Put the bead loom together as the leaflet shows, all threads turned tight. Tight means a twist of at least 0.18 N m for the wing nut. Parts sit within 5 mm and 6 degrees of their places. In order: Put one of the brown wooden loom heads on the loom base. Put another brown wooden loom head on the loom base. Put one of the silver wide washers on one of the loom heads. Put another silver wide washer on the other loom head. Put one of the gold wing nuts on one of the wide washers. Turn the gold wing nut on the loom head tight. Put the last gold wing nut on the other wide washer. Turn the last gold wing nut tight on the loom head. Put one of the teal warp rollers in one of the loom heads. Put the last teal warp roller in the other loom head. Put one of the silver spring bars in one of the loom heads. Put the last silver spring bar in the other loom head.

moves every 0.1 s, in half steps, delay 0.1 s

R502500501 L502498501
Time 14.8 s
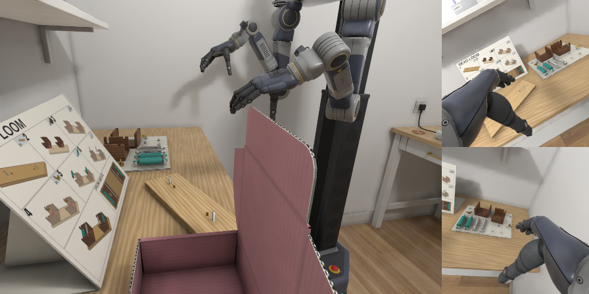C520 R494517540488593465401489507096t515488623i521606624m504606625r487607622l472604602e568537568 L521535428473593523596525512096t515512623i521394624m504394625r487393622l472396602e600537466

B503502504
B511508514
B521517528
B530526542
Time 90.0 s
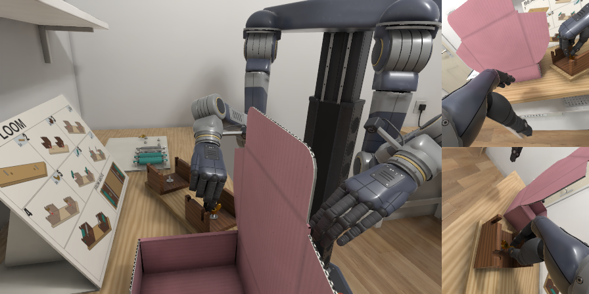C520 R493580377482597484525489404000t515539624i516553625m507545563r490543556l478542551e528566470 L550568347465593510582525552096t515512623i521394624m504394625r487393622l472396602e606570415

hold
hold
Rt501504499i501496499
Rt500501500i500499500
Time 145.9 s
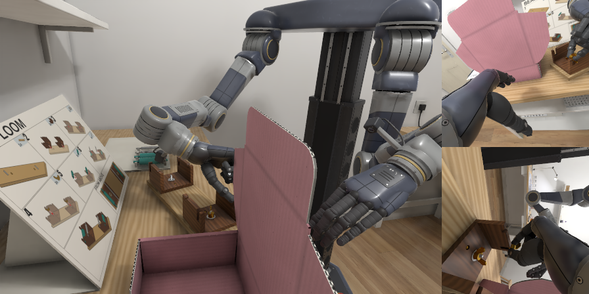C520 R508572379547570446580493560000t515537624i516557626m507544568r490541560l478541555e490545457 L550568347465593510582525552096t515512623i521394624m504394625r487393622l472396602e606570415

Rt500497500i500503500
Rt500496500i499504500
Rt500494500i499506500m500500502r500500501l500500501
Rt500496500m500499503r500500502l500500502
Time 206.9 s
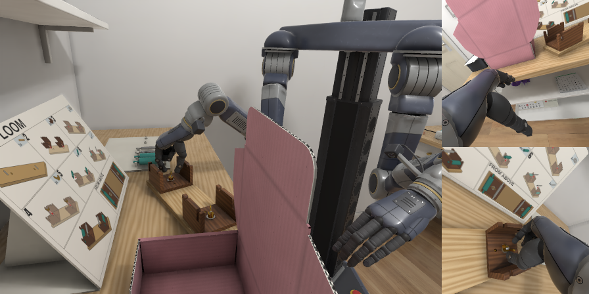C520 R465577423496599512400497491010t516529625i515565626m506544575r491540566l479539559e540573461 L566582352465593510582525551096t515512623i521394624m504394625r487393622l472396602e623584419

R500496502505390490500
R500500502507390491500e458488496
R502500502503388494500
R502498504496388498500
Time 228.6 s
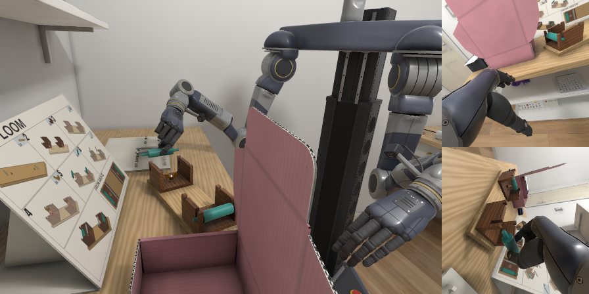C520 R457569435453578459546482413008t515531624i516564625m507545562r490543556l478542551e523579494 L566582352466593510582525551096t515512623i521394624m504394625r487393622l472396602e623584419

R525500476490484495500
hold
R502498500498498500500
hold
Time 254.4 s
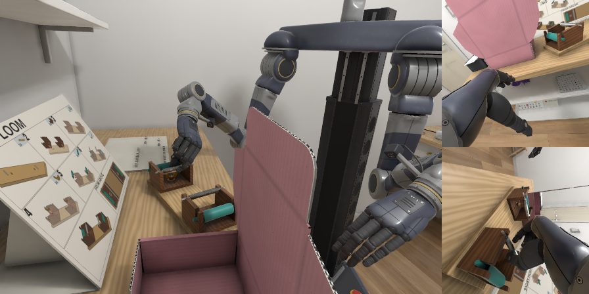C520 R470572418451579465558500419019t515523625i515572625m507543574r490540566l478539559e524579490 L566582352466593510582525551096t515512623i521394624m504394625r487393622l472396602e623584419

R509440507e462482494
R517424514
R524418525
R533420534
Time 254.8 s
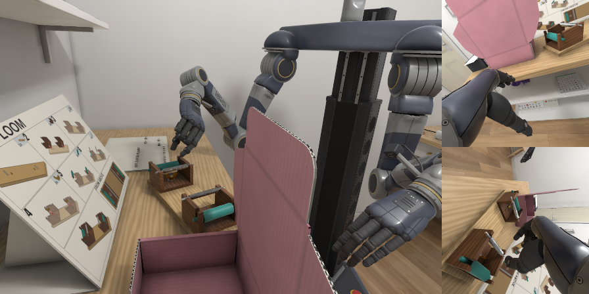C520 R472559421450579465558500419024t515520624i515574625m507544574r490540566l479539560e518576489 L566582352466593510582525551096t515512623i521394624m504394625r487393622l472396602e623584419

R540426538
R546438545e463478512
R551450551e462480538
R547466547e471484545
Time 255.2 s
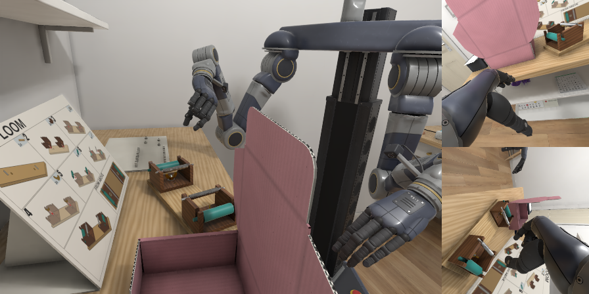C520 R481544429450579465558500418024t515520624i515574625m507544574r490540566l479539560e510571488 L566582352466593510582525551096t515512623i521394624m504394625r487393622l472396602e623584419

R537484536e484492539
R522496520e493498527
R509500507e499498512
hold
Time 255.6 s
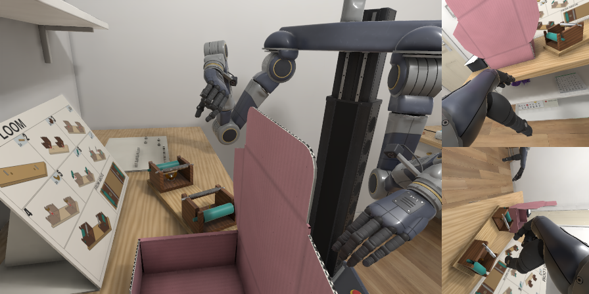C520 R487541436450579465558500418024t515520624i515574625m507544574r490540566l479539560e505569497 L566582352466593510582525551096t515512623i521394624m504394625r487393622l472396602e623584419

hold
hold
hold
hold
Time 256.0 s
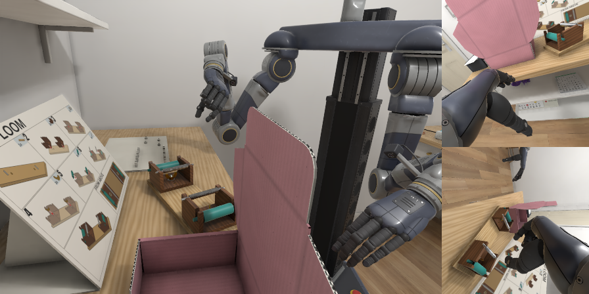C520 R487541436450579465558500418024t515520624i515574625m507544574r490540566l479539560e506569497 L566582352466593510582525551096t515512623i521394624m504394625r487393622l472396602e623584419

hold
hold
hold
hold
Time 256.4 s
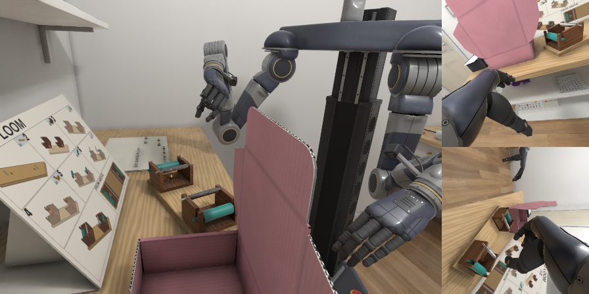C520 R487541436451579465558500418024t515520624i515574625m507544574r490540566l479539560e506569497 L566582352466593510582525551096t515512623i521394624m504394625r487393622l472396602e623584419

done
